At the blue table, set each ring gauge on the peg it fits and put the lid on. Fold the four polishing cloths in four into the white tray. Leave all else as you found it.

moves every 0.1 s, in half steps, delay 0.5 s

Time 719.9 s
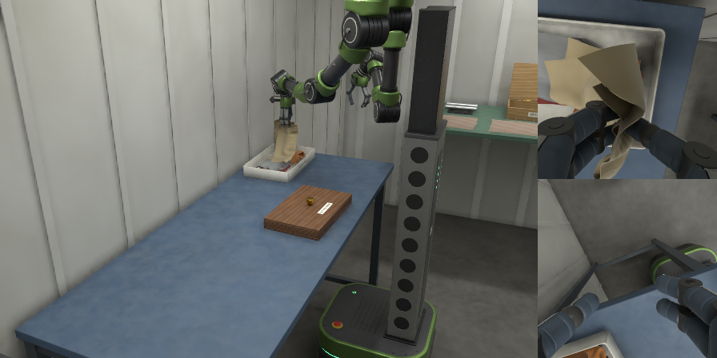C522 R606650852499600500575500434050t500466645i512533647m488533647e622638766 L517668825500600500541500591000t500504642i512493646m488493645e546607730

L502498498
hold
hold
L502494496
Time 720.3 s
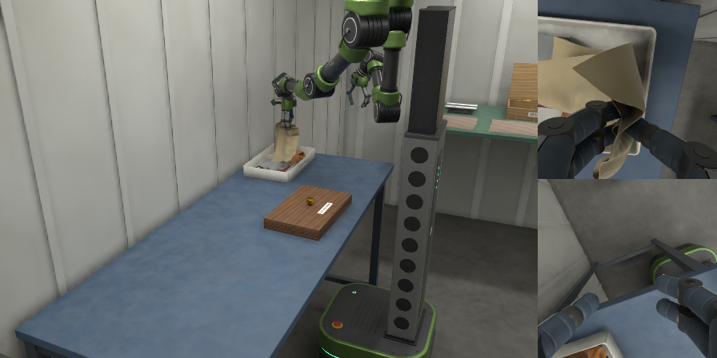C522 R606650852499600500575500434050t500466645i512533647m488533647e622638766 L519672828500600500541500591000t500504642i512493646m488493645e546603734

L502474498502500500500
L502452496504500500500
L502434498506500498500
L504430496508500498500
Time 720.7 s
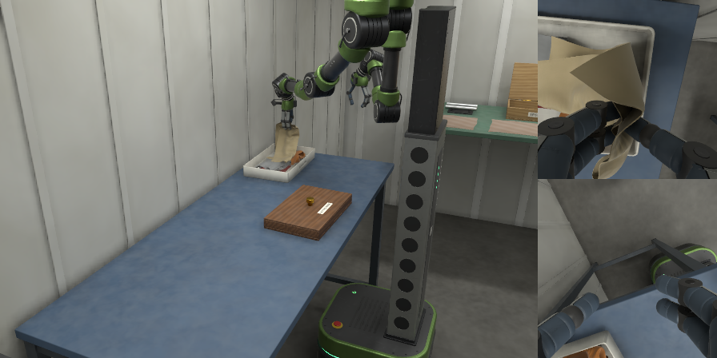C522 R606650852499600500575500434050t500466645i512533647m488533647e623638766 L519672829500600500541500591000t500504642i512493646m488493645e546602734

L504428498508500496500
L504430498
L504432502506500496500
L506434504508502496500
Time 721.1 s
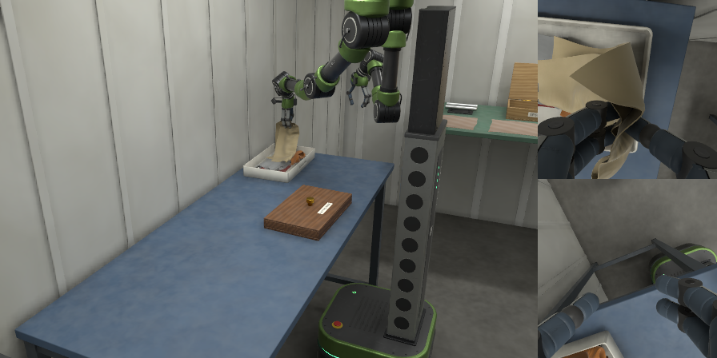C522 R606650852499600500575500434050t500466645i512533647m488533647e622638766 L519669829500600501541499591000t500504642i512493646m488493645e546604733

L508436508510500496500
L510438512510500496500
L513440516510500496500
L513442518510500496500
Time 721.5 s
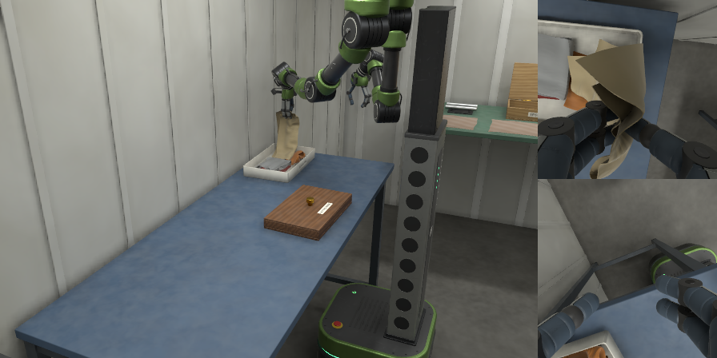C522 R606650852499600500575500434050t500466645i512533647m488533647e622638766 L519657829502600505541494591000t500504642i512493646m488493645e547606731

L513446518510500496500
L515452520510500496500
L517462523512500496500
L517472527512500496500
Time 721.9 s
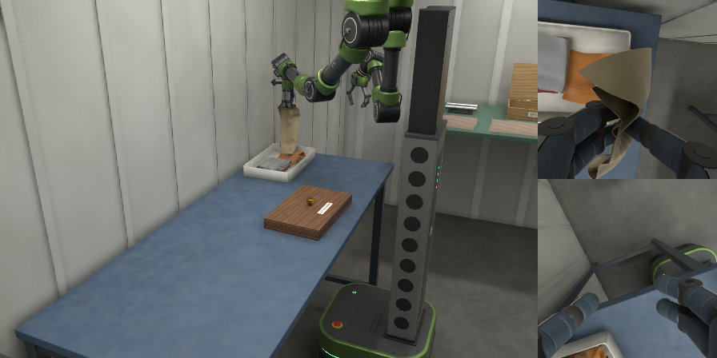C522 R606650852499600500575500434050t500466645i512533647m488533647e622638766 L521646831505599510541489591000t500504642i512493646m488493645e546606731

L519484531512500496500
L519494533512500494500
L521500533512500494500
L519500533514500496500
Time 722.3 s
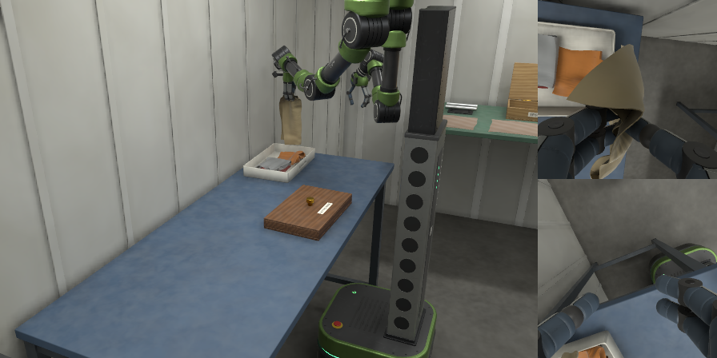C522 R606650852499600500575500434050t500466645i512533647m488533647e622638766 L523637834507598516540483590000t500504642i512493646m488493645e546604733

L519502531514500496500
L517506529512500496500
L515510523508500496500
L513514518
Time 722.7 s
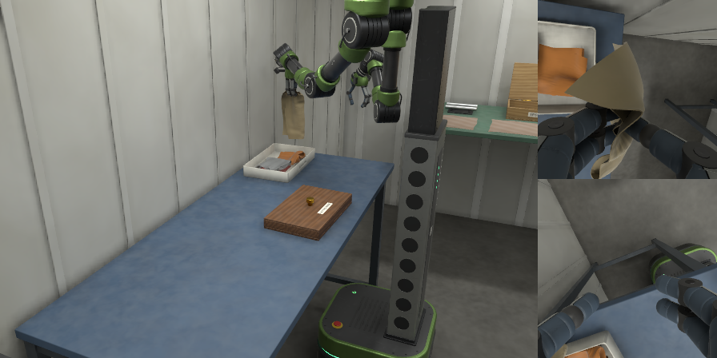C522 R606650852499600500575500434050t500466645i512533647m488533647e622638766 L526634840510597522540475588000t500504642i512493646m488493645e547602734

L508518512
L506520508
L504522504
L504524502
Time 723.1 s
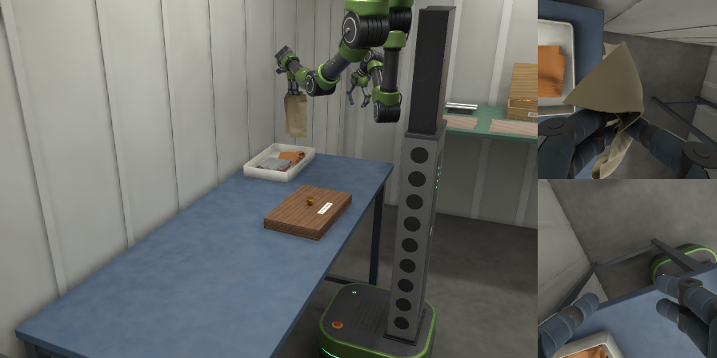C522 R606650852499600500575500434050t500466645i512533647m488533647e622638766 L529634847513595529539468586000t500504642i512493646m488493645e547601736

L504524500
L502526500
L502526498
L500526494
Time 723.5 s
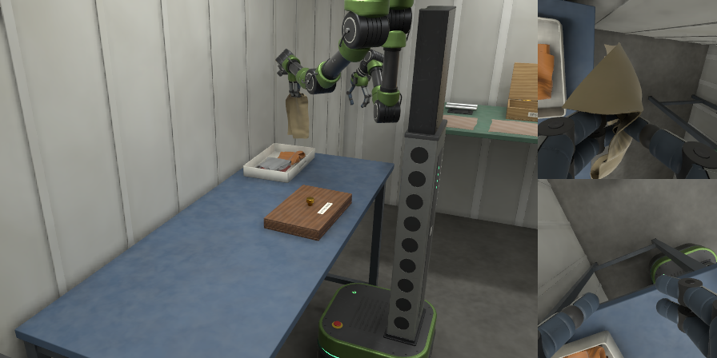C522 R606650852499600500575500434050t500466645i512533647m488533647e622638766 L531638850514594531538466586000t500504642i512493646m488493645e548599737

L500524492
L500524492
L500524492
L500524492
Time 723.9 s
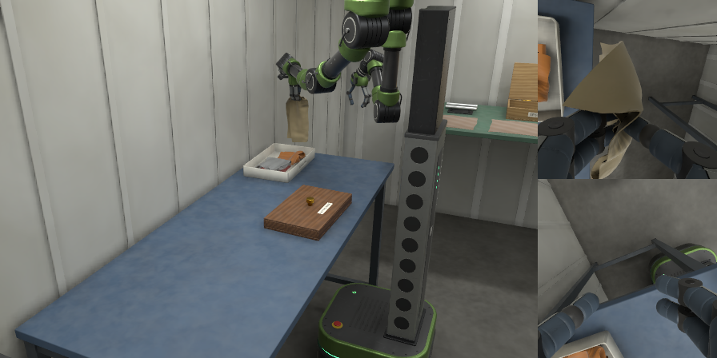C522 R606650852499600500575500434050t500466645i512533647m488533647e622638766 L531642851514594531538466586000t500504642i512493646m488493645e548599738

L500516494
hold
hold
hold
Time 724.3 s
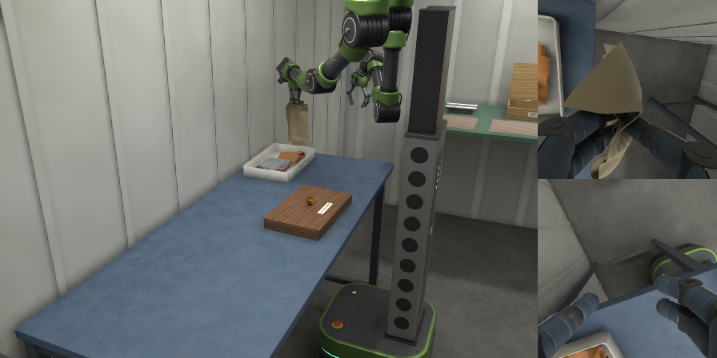C522 R606650852499600500575500434050t500466645i512533647m488533647e622638766 L531647850514594531538466586000t500504642i512493646m488493645e548600737

hold
hold
hold
hold
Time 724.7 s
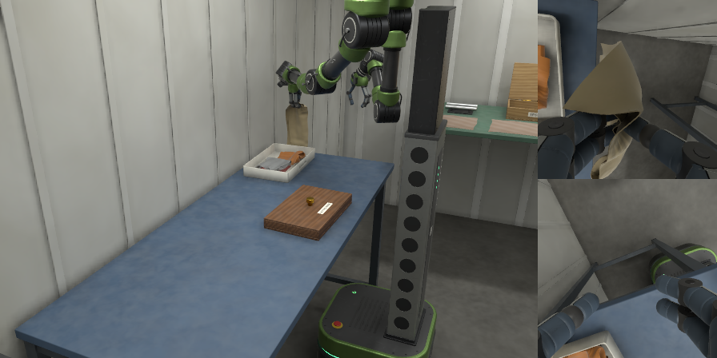C522 R606650852499600500575500434050t500466645i512533647m488533647e623638766 L531650850514594531538466586000t500504642i512493646m488493645e548600737

hold
hold
hold
L500498494
L495500484500500502500
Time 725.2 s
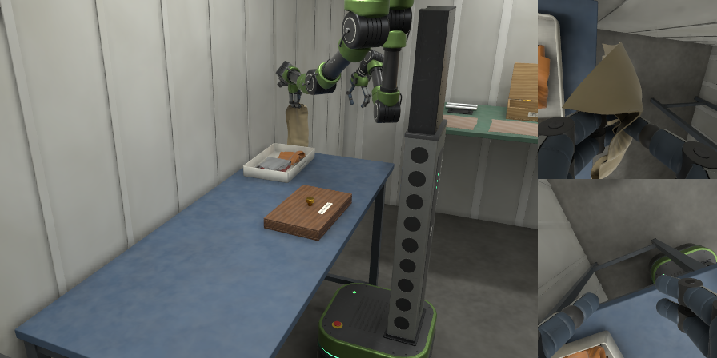C522 R606650852499600500575500434050t500466645i512533647m488533647e623638766 L531650850514594531538466586000t500504642i512493646m488493645e548600737

L489502470498500502500
L487506460
L484506457496500502500
L484506457
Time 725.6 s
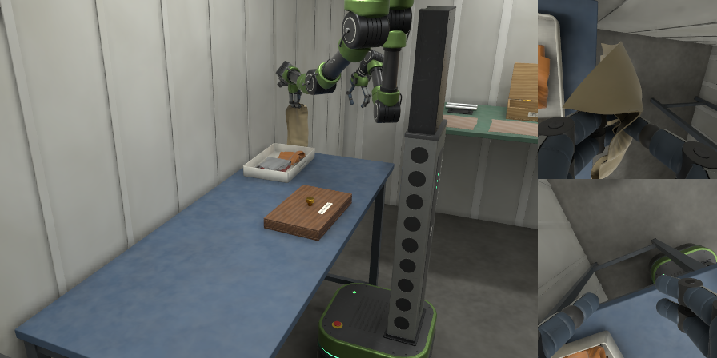C522 R606650852499600500575500434050t500466645i512533647m488533647e623638766 L531650850514594531538466586000t500504642i512493646m488493645e548600737

L484506457496500502500
L484508457
L484506457496500500500
L482508457496500500500
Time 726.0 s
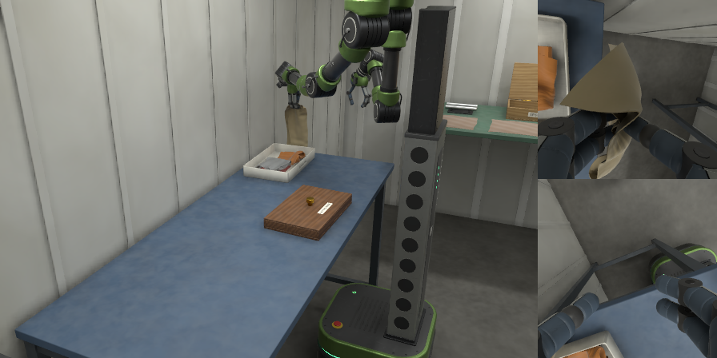C522 R606650852499600500575500434050t500466645i512533647m488533647e622638766 L529651847514594530539467586000t500504642i512493646m488493645e548603734

L483506459496500502500
L483510459496500502500
L485508459494500502500
L487512458494500502500
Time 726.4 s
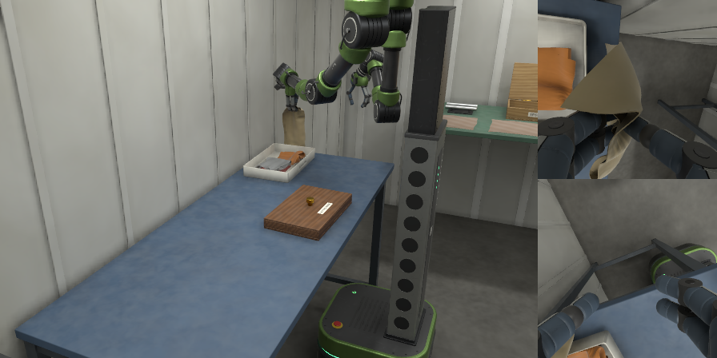C522 R606650852499600500575500434050t500466645i512533647m488533647e622638766 L526652839512595528539469587000t500504642i512493646m488493645e548608729

L485510459494500502500
L485510459
L485510459496500502500
L485510459496500502500
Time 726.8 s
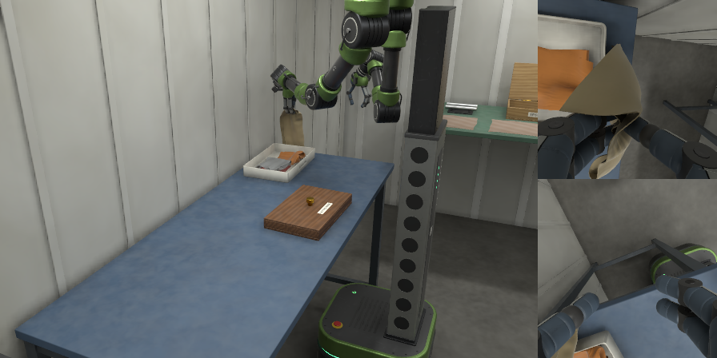C522 R606650852499600500575500434050t500466645i512533647m488533647e622638766 L523654833512596526539471587000t500504642i512493646m488493645e547612725

L485512459494500502500
L485510459494500502500
L485512463494500502500
L487512464494500502500
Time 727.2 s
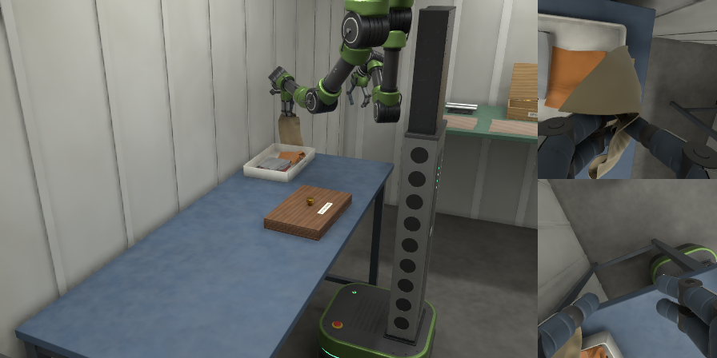C522 R606650852499600500575500434050t500466645i512533647m488533647e622638766 L520656826510597523539475588000t500504642i512493646m488493645e547615721

L487514466494500502500
L487514466494500502500
L489514466492502504500
L489514468492502504500
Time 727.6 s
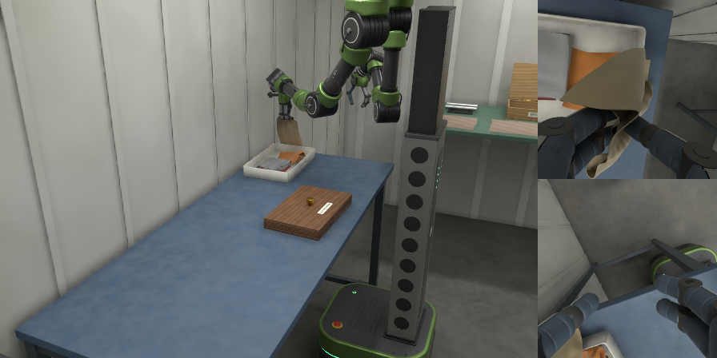C522 R606650852499600500575500434050t500466645i512533647m488533647e622638766 L517658819509597521540477589000t500504642i512493646m488493645e547618717

L489514468492500504500
L489514468494500502500
L489514470494500502500
L489516472492500504500
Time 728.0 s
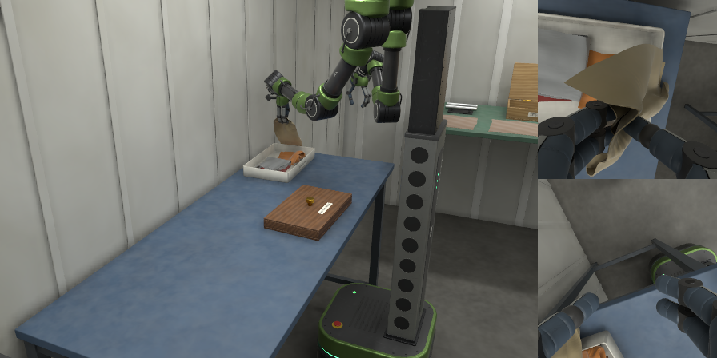C522 R606650852499600500575500434050t500466645i512533647m488533647e622638766 L514661814508598517540481590000t500504642i512493646m488493645e547620714

L491518474490500504500
L493520476488500506500
L493518478488500506500
L493520478486500506500
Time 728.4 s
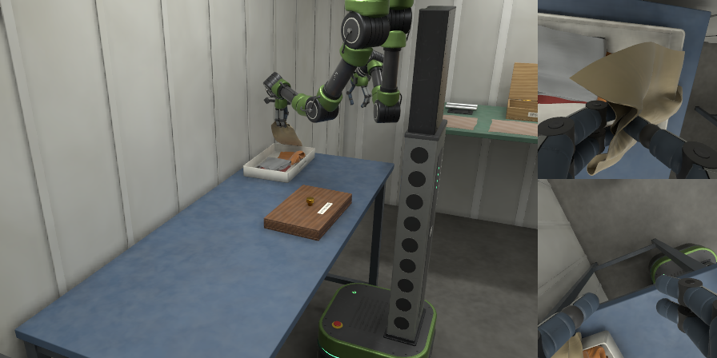C522 R606650852499600500575500434050t500466645i512533647m488533647e622638766 L512664808506599513541486590000t500504642i512493646m488493645e547621712

L493518480488500504500
L495512484
L498504490496500502500
L500500494
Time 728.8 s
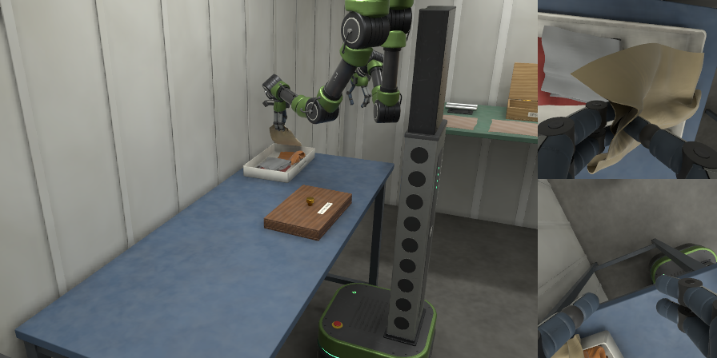C522 R606650852499600500575500434050t500466645i512533647m488533647e622638766 L510667804504600508541492591000t500504642i512493646m488493645e547622711

hold
hold
hold
hold
